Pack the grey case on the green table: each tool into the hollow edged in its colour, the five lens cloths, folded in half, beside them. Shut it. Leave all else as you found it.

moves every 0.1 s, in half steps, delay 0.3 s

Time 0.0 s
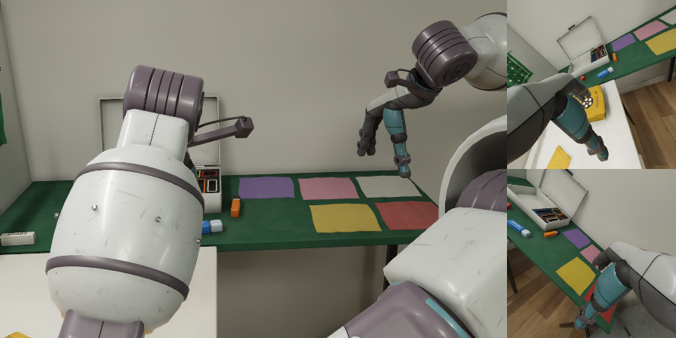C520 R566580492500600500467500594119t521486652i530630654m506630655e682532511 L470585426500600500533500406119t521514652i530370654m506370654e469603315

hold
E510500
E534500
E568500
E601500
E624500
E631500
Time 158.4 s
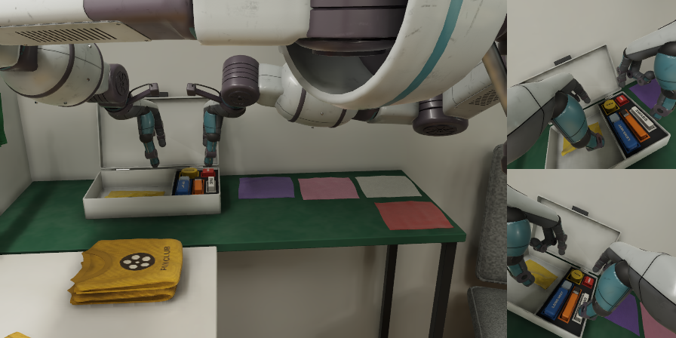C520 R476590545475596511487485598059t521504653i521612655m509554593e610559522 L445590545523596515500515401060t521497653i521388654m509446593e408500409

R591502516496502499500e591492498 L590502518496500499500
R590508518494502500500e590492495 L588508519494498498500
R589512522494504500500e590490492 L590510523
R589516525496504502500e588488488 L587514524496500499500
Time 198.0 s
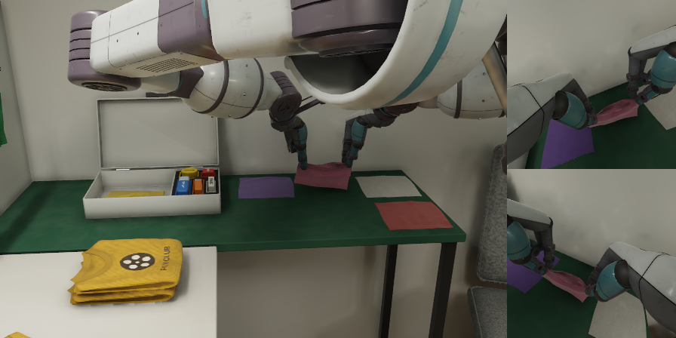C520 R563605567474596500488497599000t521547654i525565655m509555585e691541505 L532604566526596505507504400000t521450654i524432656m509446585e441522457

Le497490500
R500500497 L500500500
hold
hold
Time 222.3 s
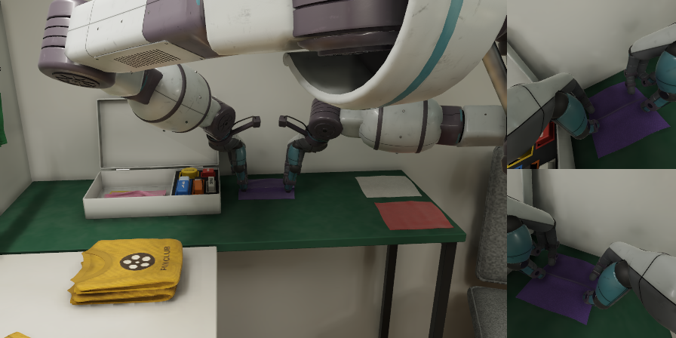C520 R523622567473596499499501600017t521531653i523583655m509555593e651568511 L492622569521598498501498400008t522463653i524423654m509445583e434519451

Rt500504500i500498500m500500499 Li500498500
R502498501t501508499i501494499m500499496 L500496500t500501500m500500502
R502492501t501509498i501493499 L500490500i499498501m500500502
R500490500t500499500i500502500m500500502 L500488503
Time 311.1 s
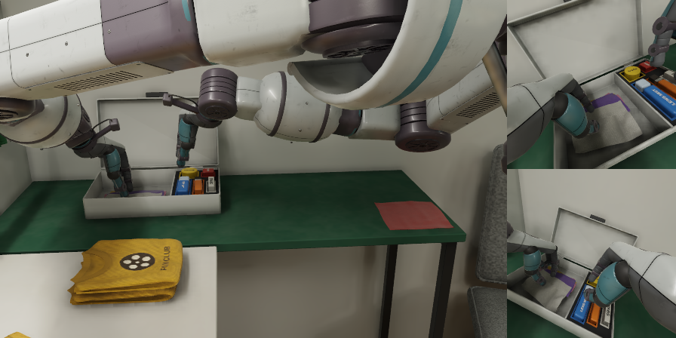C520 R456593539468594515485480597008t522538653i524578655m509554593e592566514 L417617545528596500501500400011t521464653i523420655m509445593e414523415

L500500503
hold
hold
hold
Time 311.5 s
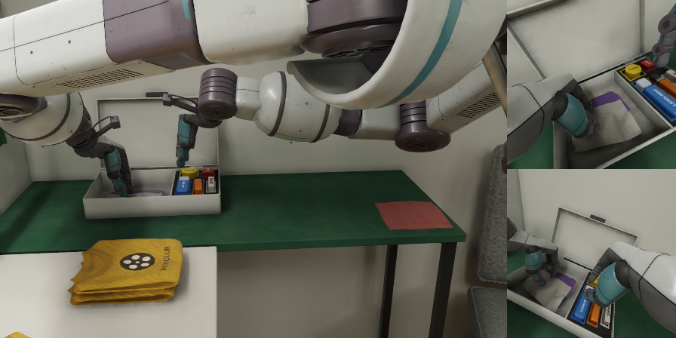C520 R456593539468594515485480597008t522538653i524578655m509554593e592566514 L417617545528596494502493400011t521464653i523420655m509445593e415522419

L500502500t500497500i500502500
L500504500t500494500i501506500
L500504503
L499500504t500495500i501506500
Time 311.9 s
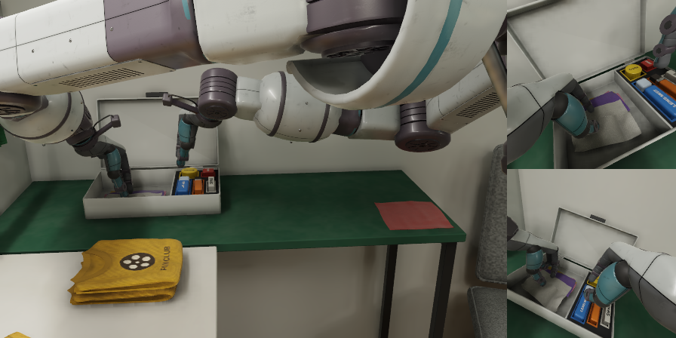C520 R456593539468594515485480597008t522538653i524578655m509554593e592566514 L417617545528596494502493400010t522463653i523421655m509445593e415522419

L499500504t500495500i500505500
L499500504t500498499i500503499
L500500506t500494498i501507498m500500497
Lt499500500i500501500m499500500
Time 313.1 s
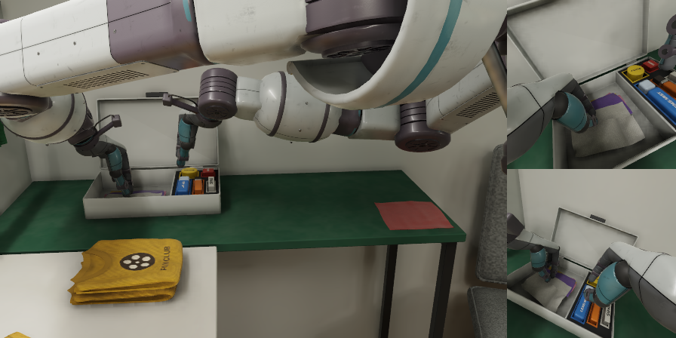C520 R456593539468594515485480597008t522538653i524578655m509554593e592566514 L417618548528596494502493400000t521454654i525430655m508446592e416523421

L501490498503500500500t500503500i500498500
L501484496507500501500t500506500i499494500
L500486494t500509500i499491500
L501496493
L501500493
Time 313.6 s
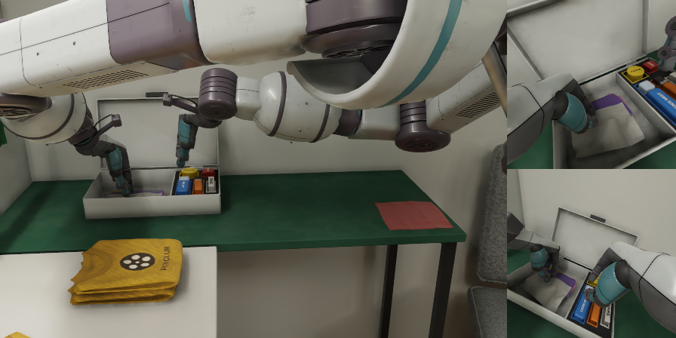C520 R456593539468594515485480597008t522538653i524578655m509554593e592566514 L417616548528596497502496400002t521458653i524426655m508445593e415523419

L500502494
L500502494e497494497
L501500493e497494497
L501502496e498498499
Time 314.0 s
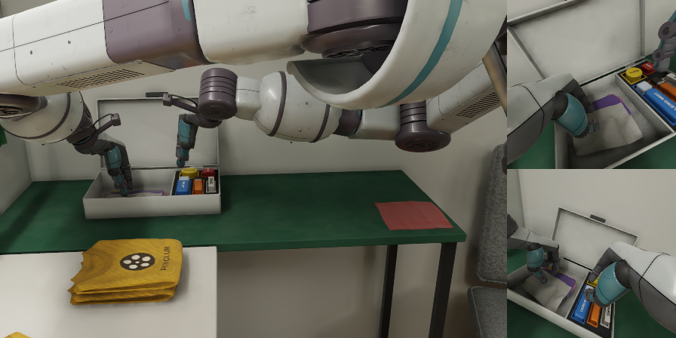C520 R456593539468594515485480597008t522538653i524578655m509554593e592566514 L417616546528596497502496400010t521463653i523421655m508445593e414522417

L501506498e500502500
L501510498e502506501
L500508500e502504501
L499506502
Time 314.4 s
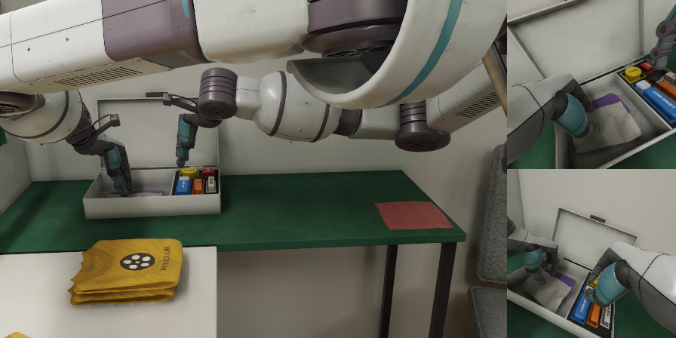C520 R456593539468594515485480597008t522538653i524578655m509554593e592566514 L417616545528596497502496400010t521463653i523421655m508445593e414522417

L500508500
L500508500
L500504500
L500504500
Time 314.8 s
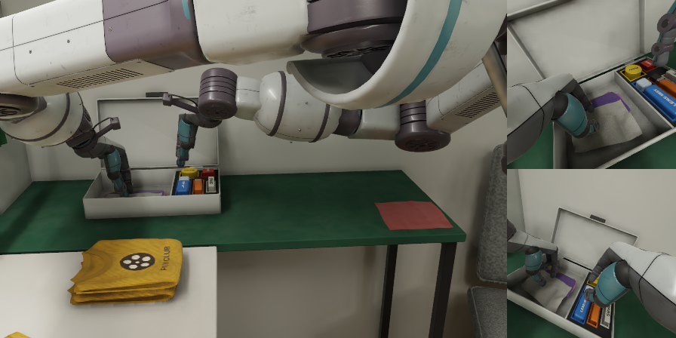C520 R456593539468594515485480597008t522538653i524578655m509554593e592566514 L417618545528596497502496400010t521463653i523421655m508445593e414523417

hold
L500500500
hold
hold
L500502500
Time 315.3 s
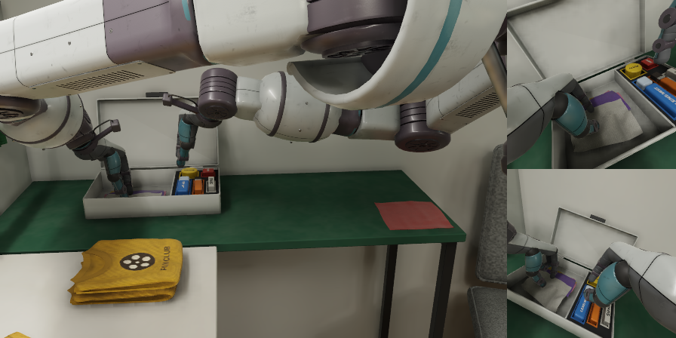C520 R456593539468594515485480597008t522538653i524578655m509554593e592566514 L417619545528596497502496400010t521463653i523421655m508445593e415523417

hold
L500502500
L500502500
hold
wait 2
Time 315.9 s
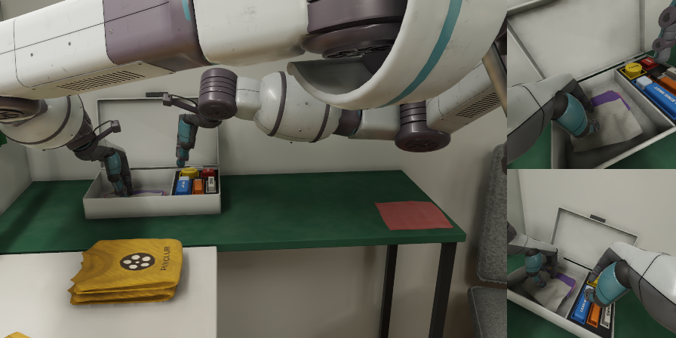C520 R456593539468594515485480597008t522538653i524578655m509554593e592566514 L417619545528596497502496400010t521463653i523421655m508445593e415524417

L500502500503500500500
hold
L500504500503500500500
L502502501503500500500
L500504500
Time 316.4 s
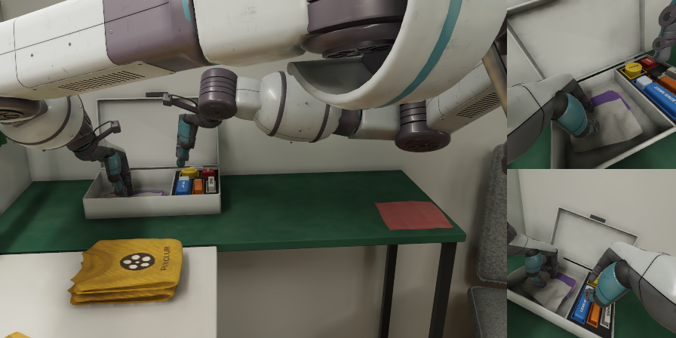C520 R456593539468594515485480597008t522538653i524578655m509554593e592566514 L417619545528596498502497400010t521463653i523421655m508445593e415524417

hold
hold
hold
Lt500495500i500504500
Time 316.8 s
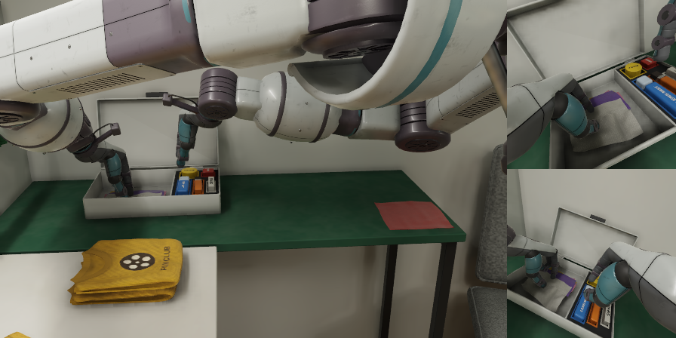C520 R456593539468594515485480597008t522538653i524578655m509554593e592566514 L417620546528596499502499400010t521463653i523421655m508445593e415525416

L500502500t500494500i501506500
Lt500494500
Lt500495500i501505500
Lt500497499i500504499m500500499
Lt500493498i501508498m500500496
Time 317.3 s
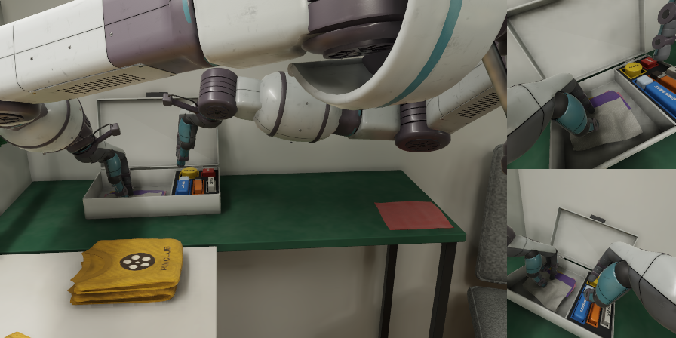C520 R456593539468594515485480597008t522538653i524578655m509554593e592566514 L417620546528596499502499400002t522458653i524425655m508445593e415525416

Lt500492497i501509497
Lm500500496
L500500503m500500496
hold
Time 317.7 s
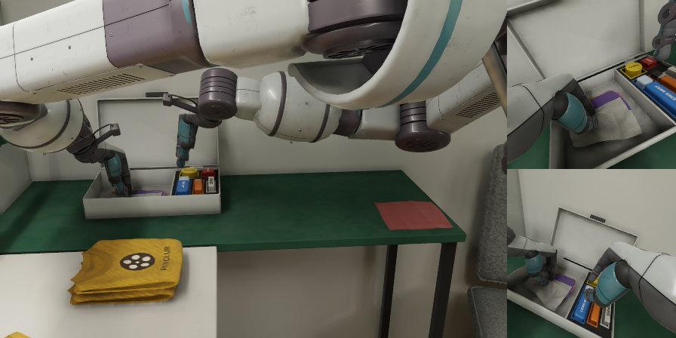C520 R456593539468594515485480597008t522538653i524578655m509554593e592566514 L417620546528596499502499400000t522453652i525432654m508445590e415525416

L500500506m501500496
L500500506m501500496
L500500506
L499500504502500501500m500500496
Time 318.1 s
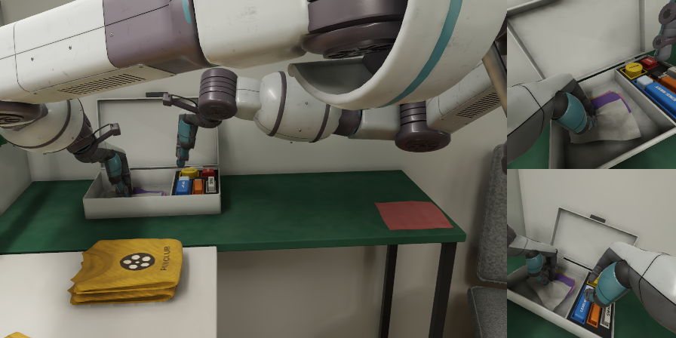C520 R456593539468594515485480597008t522538653i524578655m509554593e592566514 L417620546528596499502499400000t522452652i525432654m508445585e415525417

L498500506
L498500506m500499497
hold
hold
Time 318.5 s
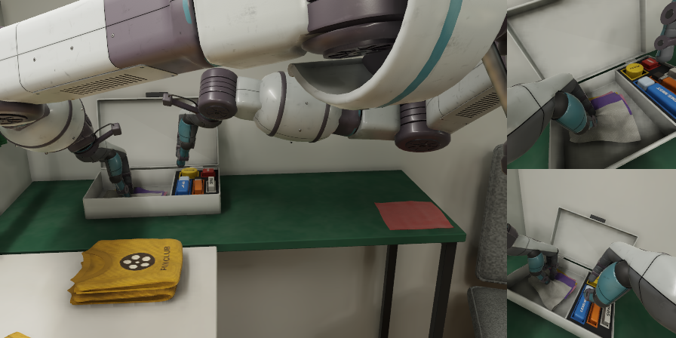C520 R456593539468594515485480597008t522538653i524578655m509554593e592566514 L417620547528596500502499400000t521452652i525432654m509445581e415525418

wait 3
L500502497t500498500i500501500m500501502
L500502494t500504501i499495501m500501506
L501500493t500509501i499490501m499500508
Lt500510501i499490501m499501506
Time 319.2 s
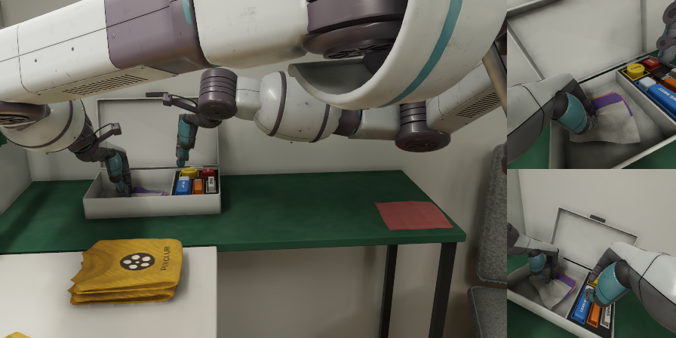C520 R456593539468594515485480597008t522538653i524578655m509554593e592566514 L417620548528596500502499400000t521452652i525432654m509444579e415526418

L501500496i499491501m500500503
L501502496i499496500m500500503
L502500494i500499500
L501500496i500501500m500500503
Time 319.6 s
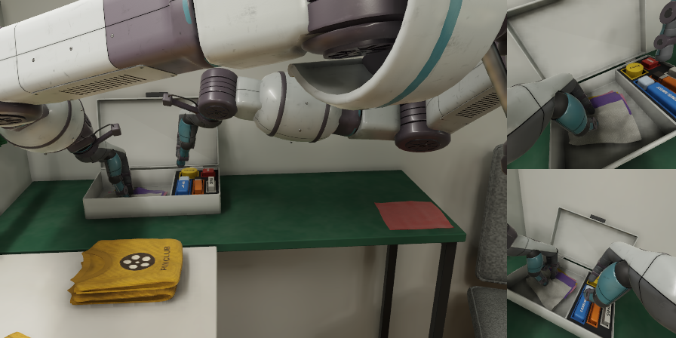C520 R456593539468594515485480597008t522538653i524578655m509554593e592566514 L417620546528596500502499400008t521462653i524422655m508446587e415525417

Lm500500503
hold
Lm500500502
hold
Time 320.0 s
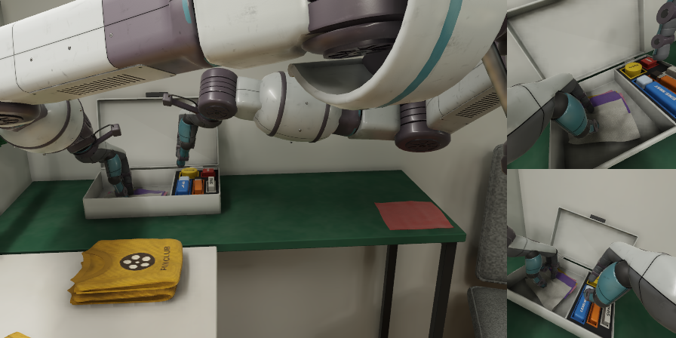C520 R456593539468594515485480597008t522538653i524578655m509554593e592566514 L417620546528596500502499400009t521463653i524421655m509445590e415525416

L500492500
L500484500
L500478500
L500480500
L498480496503500500500e494484492
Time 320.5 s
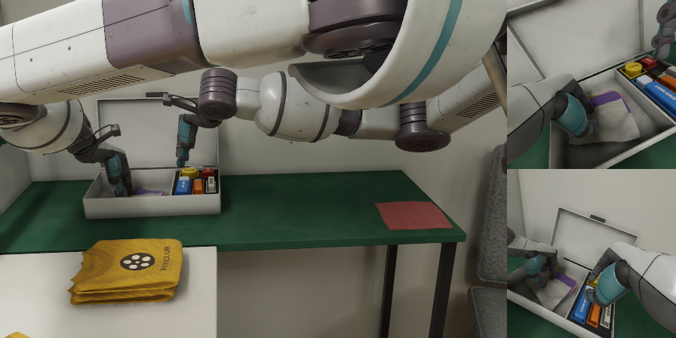C520 R456593539468594515485480597008t522538653i524578655m509554593e592566514 L417619546528596500502499400009t521463653i524422655m509445593e414524416

L497478495506500500500
L495476493507500501500
L496478492507500501500
L496478492507500501500
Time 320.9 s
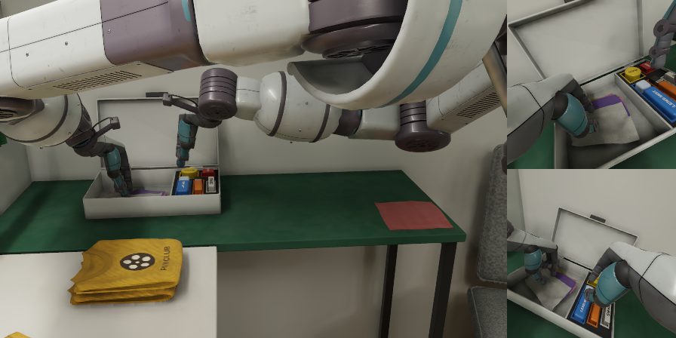C520 R456593539468594515485479597008t522538653i524578655m509554593e592566514 L417614545528596502502501400009t521463653i524422655m509445593e413521414

L494476492508500499500
L496478492508502499500
L495480491507500501500
L498486496506500500500
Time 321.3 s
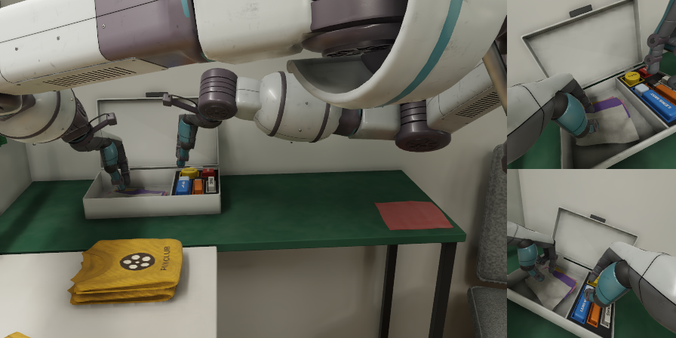C520 R456593539468594515485480597008t522538653i524578655m509554593e592566514 L416610544527596506502506400009t521463653i524422655m509445593e411520409

hold
L500502500
hold
Lt500501500i500498500
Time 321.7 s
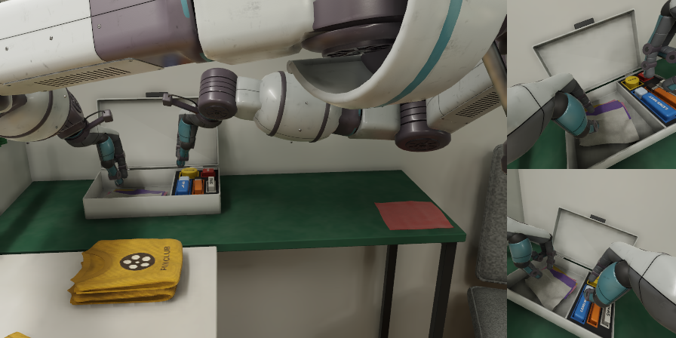C520 R456593539468594515485480597008t522538653i524578655m509554593e592566514 L416607543527596511502511401009t521463653i524422655m509445593e410520405

L501500498t500502500
L504502498
L506504500502502501500
L510506501503502503500
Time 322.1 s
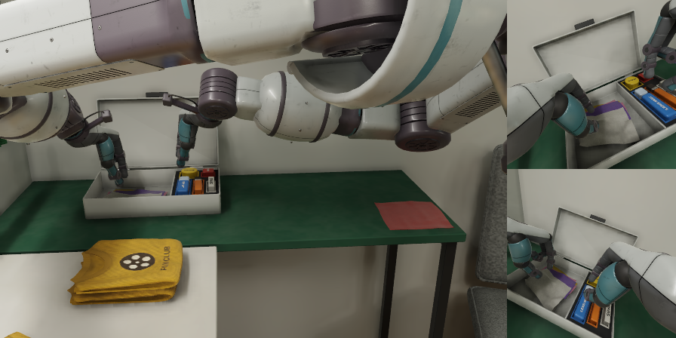C520 R456593539468594515485480597008t522538653i524578655m509554593e592566514 L416607543527596511502511401011t521464653i524420655m509445593e410520405

L513508500503502503500
L514510499504502501500
L515510497506502502500
L515512497506502502500
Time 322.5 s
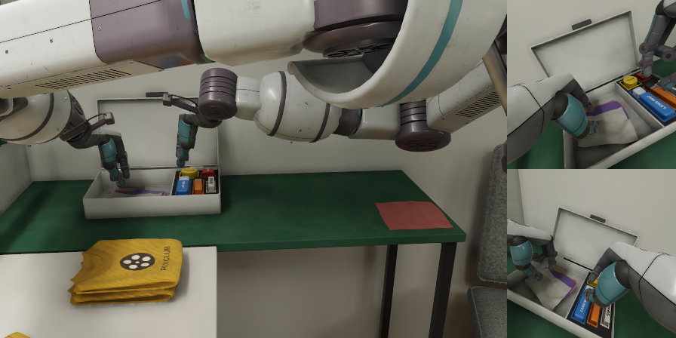C520 R456593539468594515485480597008t522538653i524578655m509554593e592566514 L417608543526596512500512401012t521465653i524420655m509445593e410521405

L517510499505502504500
L517512499505502504500
L516512500506504502500
L511514499504504501500e501508498
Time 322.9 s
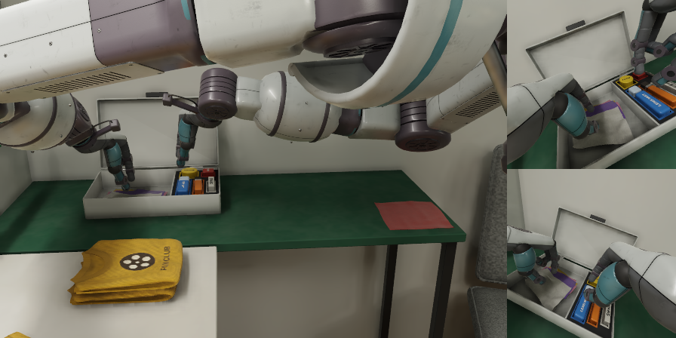C520 R456593539468594515485480597008t522538653i524578655m509554593e592566514 L421610542524596515499516401012t521465653i524420655m509445593e410522403

L511518499
L508516499502500501500
L507520498
L501518498
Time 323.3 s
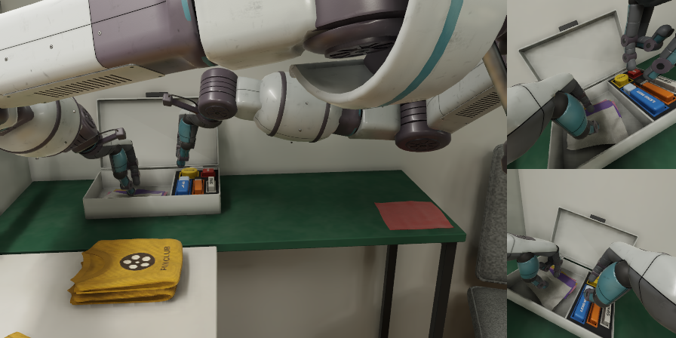C520 R456593539468594515485480597008t522538653i524578655m509554593e592566514 L423613543523596517496519402012t521465653i524420655m509445593e410523403

L501518498
L501518498
L501516498
L500514500
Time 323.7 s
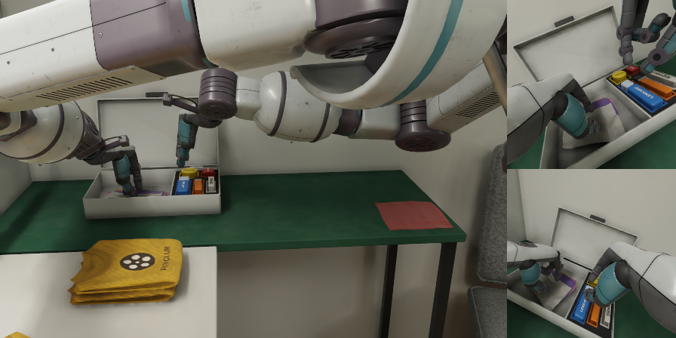C520 R456593539468594515485480597008t522538653i524578655m509554593e592566514 L424616542523596518496519402012t521465653i524420655m509445593e411526403

L500510500
L500506500
hold
L500502500
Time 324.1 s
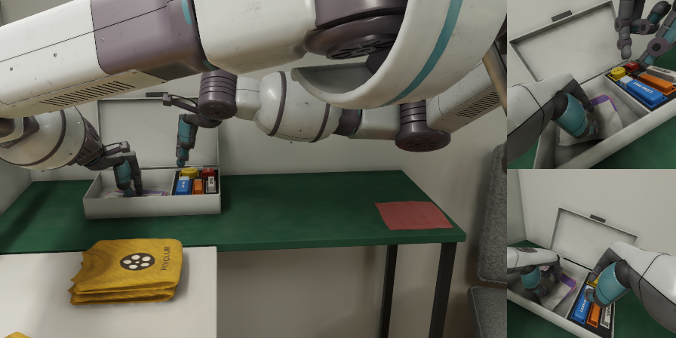C520 R456593539468594515485480597008t522538653i524578655m509554593e592566514 L424620542523596517496519402012t521465653i524420655m509445593e411528404

hold
hold
hold
hold
hold
Lt500501501
Lt500502501
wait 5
Lt499503500
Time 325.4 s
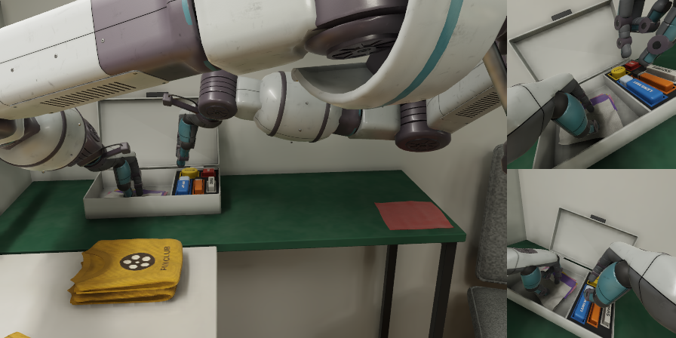C520 R456593539468594515485480597008t522538653i524578655m509554593e592566514 L424620542523596517496519402011t522464653i524420655m509445593e411528404

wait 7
Lt499502500
hold
hold
hold
hold
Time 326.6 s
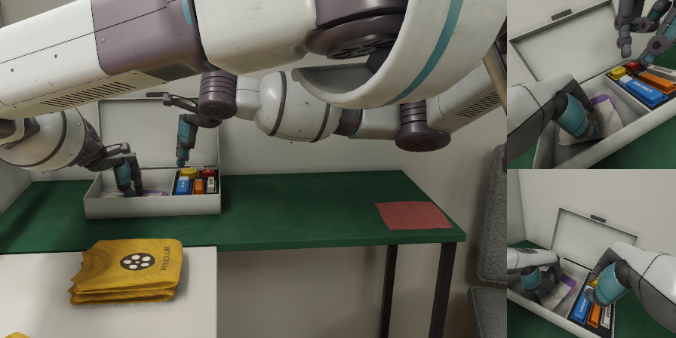C520 R456593539468594515485480597008t522538653i524578655m509554593e592566514 L424620542523596517496519402012t521465653i524420655m509445593e411528404

hold
hold
hold
hold
Lt499501501
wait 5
Lt499503500
hold
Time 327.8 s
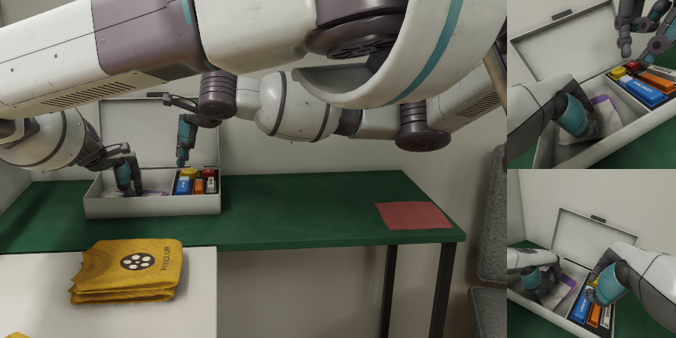C520 R456593539468594515485480597008t522538653i524578655m509554593e592566514 L424620542523596517496519402012t521464653i524420655m509445593e411528404

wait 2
L500502497503500500500t500498500i500503500
L500502494506500500500t500495500i500505500
L499502492507500501500i500505500
L499502492507500501500t500496500i500504500
L499502492507500501500i501503499
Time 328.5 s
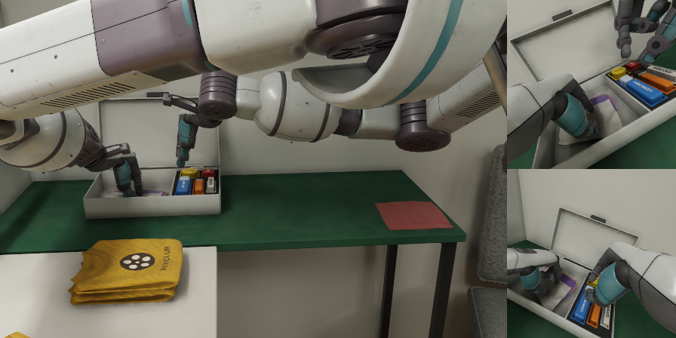C520 R456593539468594515485480597008t522538653i524578655m509554593e592566514 L424620542523595519496520402009t521463653i524422655m509445593e411528402

L501502493506500500500t500495499i501507498m500500498
Lt500493498i501509498m500501496
L500500500503500500500
Lm500500496
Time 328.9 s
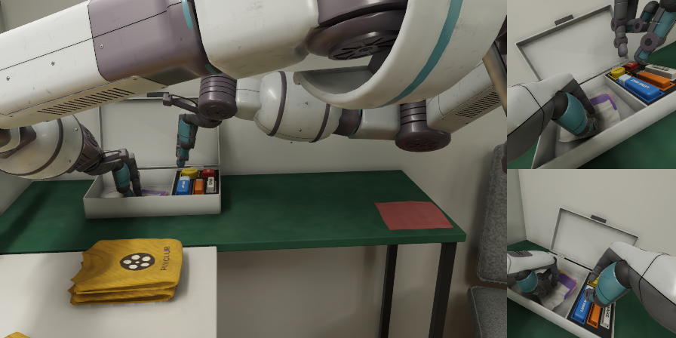C520 R456593539468594515485480597008t522538653i524578655m509554593e592566514 L424620540522595524496525403000t522456653i524429654m509445592e411530399

Lt500499500i500501500m500500496
Lt500500501i500499500m500500496
Lm500500496
L500502500498500499500t500501500i500498500m500500498
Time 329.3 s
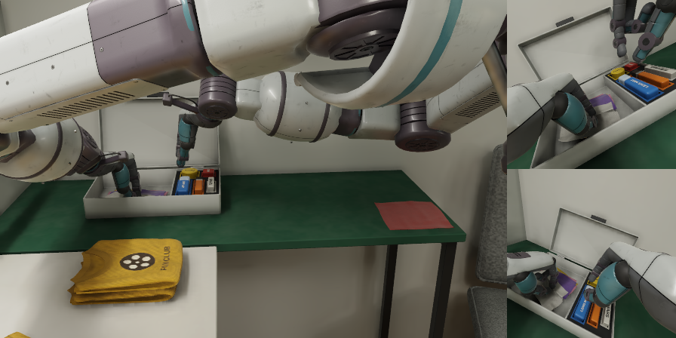C520 R456593539468594515485480597008t522538653i524578655m509554593e592566514 L424620540522594525496526404000t522453652i525433653m509446587e411531398

L500500503496500499500t500506500i499493501m500500502
L500500506494500500500t500511501i498488502m500500506
L499498510494500500500t500512501i498487501m500500505
L499500510494500500500
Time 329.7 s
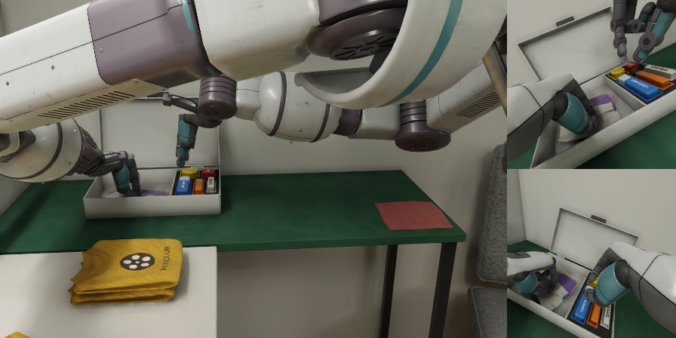C520 R456593539468594515485480597008t522538653i524578655m509554593e592566514 L424620540523595523497524403000t522457652i524429654m509446585e411531399

L501502508494500500500t499506500m500500503
L500502506494500500500t500505500
L499502507496500499500m500500503
L499502507496500499500t500504501
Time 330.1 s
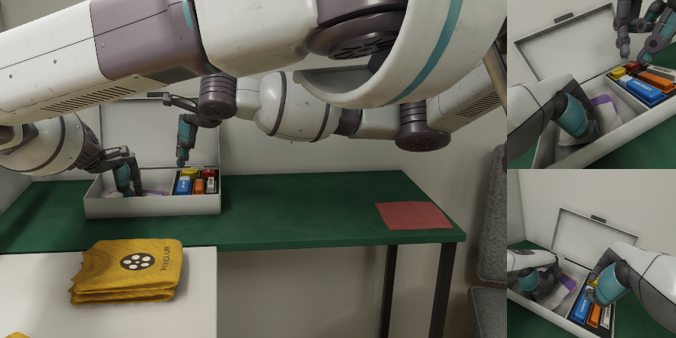C520 R456593539468594515485479597008t522538653i524578655m509554593e592566514 L424620542523595520496521402012t522465653i523418655m509446590e411529402

Lt499502501
Lt499499500i500502500e498492506
Lt500494499i501505499m500500498
Lt500493499i501507499m500501496
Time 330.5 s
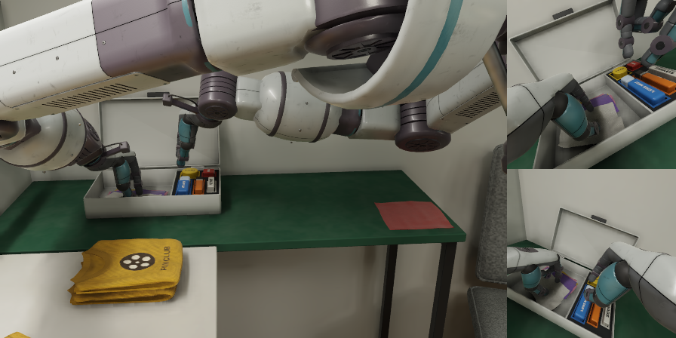C520 R456593539468594515485480597008t522538653i524578655m509554593e592566514 L424619543523596517497518402016t522468653i523418655m509446592e412528405

Lt500495499i501505499
Lt500498500i500501500m500500496
Lm500500496
Lt500501501
